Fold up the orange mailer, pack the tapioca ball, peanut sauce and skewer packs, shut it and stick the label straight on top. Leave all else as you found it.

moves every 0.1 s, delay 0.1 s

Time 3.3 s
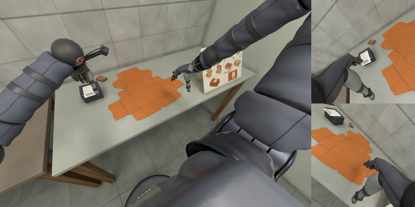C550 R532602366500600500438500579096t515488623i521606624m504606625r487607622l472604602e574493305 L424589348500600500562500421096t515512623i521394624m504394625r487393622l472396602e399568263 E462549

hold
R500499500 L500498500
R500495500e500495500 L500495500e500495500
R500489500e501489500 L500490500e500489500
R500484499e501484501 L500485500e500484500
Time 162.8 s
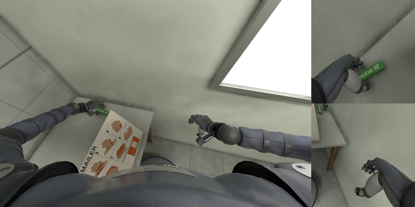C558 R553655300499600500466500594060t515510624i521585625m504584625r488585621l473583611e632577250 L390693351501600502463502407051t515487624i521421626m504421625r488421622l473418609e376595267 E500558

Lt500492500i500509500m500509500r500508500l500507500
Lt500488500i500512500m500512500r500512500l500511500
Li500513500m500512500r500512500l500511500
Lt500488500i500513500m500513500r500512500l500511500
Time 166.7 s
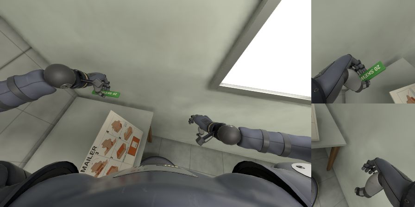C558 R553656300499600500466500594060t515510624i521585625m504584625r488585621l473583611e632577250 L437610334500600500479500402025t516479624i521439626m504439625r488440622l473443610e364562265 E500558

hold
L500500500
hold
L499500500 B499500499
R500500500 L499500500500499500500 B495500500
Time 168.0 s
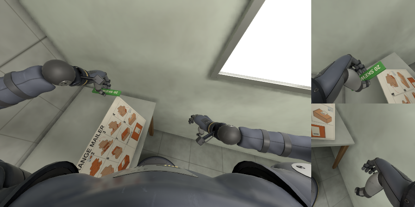C559 R553655300499600500466500594060t515510624i521585625m504584625r488585621l473583611e632577247 L437609333500600500479500402025t516479625i521439626m504439625r488440622l473443610e364562261 E500558

B435499514
B433499515
B432499516
B431499516
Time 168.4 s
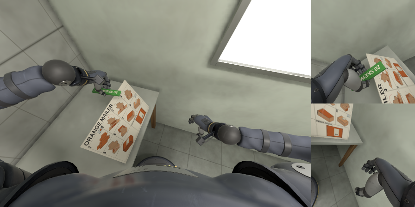C558 R553655300499600500466500594060t515510624i521585625m504584625r488585621l473583611e632577247 L437609333500600500479500402025t516479625i521439626m504439625r488440622l473443610e364562260 E500558

B432499515
B434499515
B438499515
B442499514
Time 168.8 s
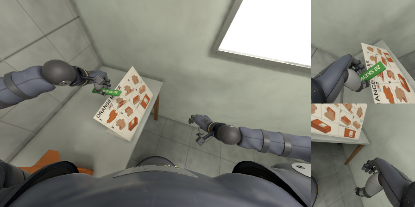C558 R553655301499600500466500594060t515510624i521585625m504584625r488585621l473583611e632577248 L437609334500600500479500402025t516479625i521439626m504439625r488440622l473443610e364562261 E500558

Lt498486497 B447499512
B453499510
B460500508
B468500506
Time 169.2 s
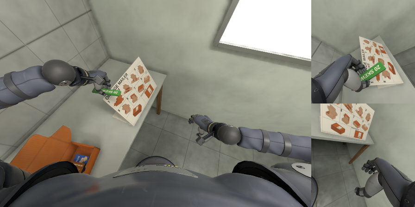C558 R553655301499600500466500594060t515510624i521585625m504584625r488585621l473583611e632577249 L437609334500600500479500402025t515479625i521439626m504439625r488440622l473443610e364562264 E500558

B476500506
B485500505
B493500502
B499500504
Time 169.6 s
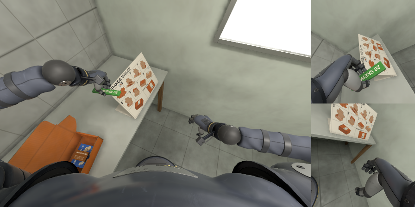C558 R553655301499600500466500594060t515510624i521585625m504584625r488585621l473583611e632577250 L437609334500600500479500402025t515479625i521439626m504439625r488440622l473443610e364562266 E500558

B500500510
B500500519
B500500528
L498499497 B500500536
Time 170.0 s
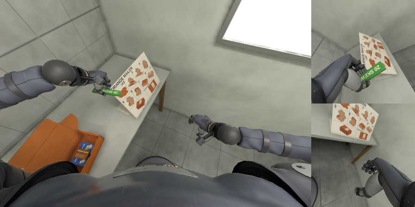C559 R553655300499600500466500594060t515510624i521585625m504584625r488585621l473583611e631577251 L437609333500600500479500402025t515479625i521439626m504439625r488440622l473443610e363562263 E500558

B500500542
R499500501 B500500549
B500500555
B500500562
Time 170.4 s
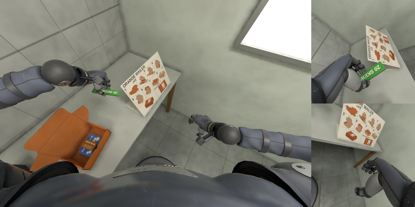C558 R552655301499600500466500594060t515510624i521585625m504584625r488585621l473583611e631577253 L437609333500600500479500402025t515479625i521439626m504439625r488440622l473443610e363562262 E500558

L499500499 B500500567
B500500571
B500500574
R499500500 B500500577
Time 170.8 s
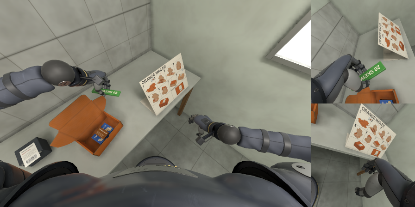C558 R553655301499600500466500594060t515510624i521585625m504584625r488585621l473583611e631577254 L437609333500600500479500402025t515479625i521439626m504439625r488440622l473443610e363562261 E500558

L500500500 B500500580
B500500581
B500500581
B500500581
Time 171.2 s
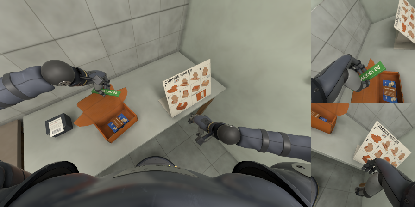C558 R552655301499600500466500594060t515510624i521585625m504584625r488585621l473583611e630577254 L437609333500600500479500402025t515479625i521439626m504439625r488440622l473443610e362562260 E500558

B500500580
B500500577
B500500574
B500500570
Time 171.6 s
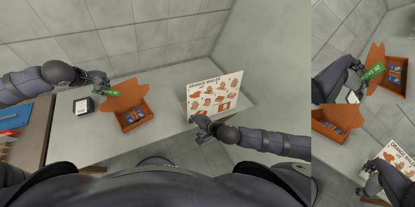C558 R552655301499600500466500594060t515510624i521585625m504584625r488585621l473583611e631577254 L437609333500600500479500402025t515479625i521439626m504439625r488440622l473443610e363562261 E500558

B500500566
B500500561
B500500555
R501500500 B500500547
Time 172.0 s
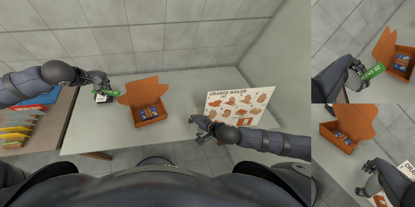C558 R552655301499600500466500594060t515510624i521585625m504584625r488585621l473583611e631577253 L437609333500600500479500402025t515479625i521439626m504439625r488440622l473443610e363562262 E500558

L501500500 B500500540
B500500533
R501500499 B500500526
L501500501 B500500517
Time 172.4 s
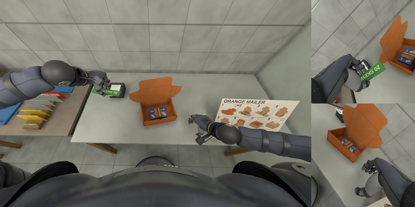C558 R553655301499600500466500594060t515510624i521585625m504584625r488585621l473583611e631577251 L437609333500600500479500402025t515479625i521439626m504439625r488440622l473443610e364562263 E500558

L502499501 B500500509
hold
R501500500 Lt500487497i500507498m501504498r500504498
L500500500
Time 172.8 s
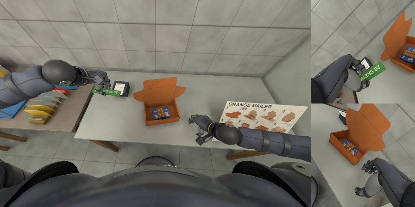C558 R553655300499600500466500594060t515510624i521585625m504584625r488585621l473583611e632577250 L437609333500600500479500402025t515479625i521439626m504439625r488440622l473443610e364562265 E500558

hold
Lr500502499
hold
hold
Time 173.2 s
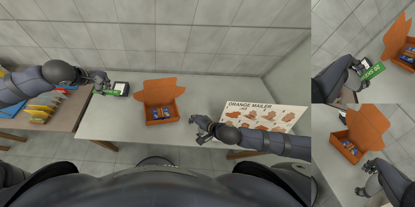C558 R553655300499600500466500594060t515510624i521585625m504584625r488585621l473583611e632577250 L437609333500600500479500402025t515479625i521439626m505439625r487442621l473443610e364562265 E500558

L511508501500498500500r500499500
L522518502500497500500
L531525503500496500500
L536529504501495500500
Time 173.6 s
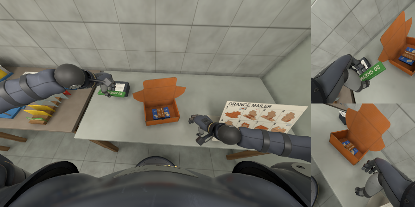C558 R553655300499600500466500594060t515510624i521585625m504584625r488585621l473583611e632577250 L446616334500600500483500401025t515479624i521439626m505438625r487441621l473443610e369567274 E500558

L538531504501494500500
L539532503500494500500
L539532503501494500500e535526532
L539532503501494500500
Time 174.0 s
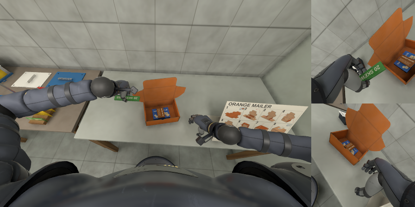C558 R553655300499600500466500594060t515510624i521585625m504584625r488585621l473583611e632577250 L463630336500600501492501400025t515479624i521439626m505438625r487441621l473443610e382579288 E500558

L539531504501495500500
L539532504500495500500
L539531504501494500500
L539531504501494500500e543524514
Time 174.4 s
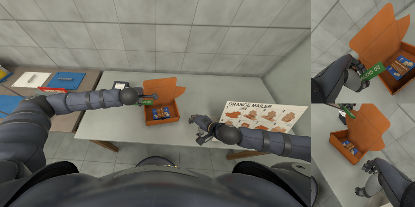C558 R553655300499600500466500594060t515510624i521585625m504584625r488585621l473583611e632577250 L480644338500600501501501400025t515479624i521439626m505438625r487441621l473443610e400592297 E500558

L539532504501495500500e543521511
L538532505501495500500e543521507
L537531506501495500500e544520503
L536530507500495500500e543517501
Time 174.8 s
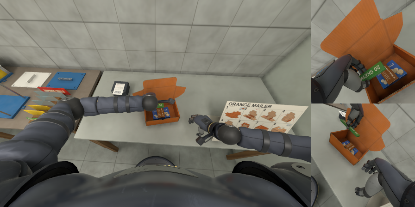C558 R553655300499600500466500594060t515510624i521585625m504584625r488585621l473583611e632577250 L497658340499600502509502400025t515479624i521439626m505438625r487441621l473443610e420601301 E500558

L531526506500495499500e538514499
L524520505501496499500e529510498
L513511502
Lt501487498m500506498r500499501
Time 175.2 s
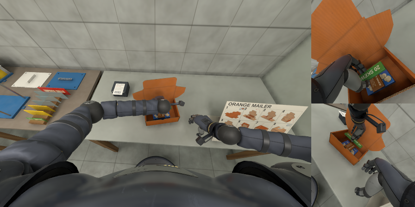C558 R553655300499600500466500594060t515510624i521585625m504584625r488585621l473583611e631577250 L508667342500600502515502401025t515479624i521439626m505438625r487441621l473443610e433605300 E500558

hold
hold
hold
Lr500501500
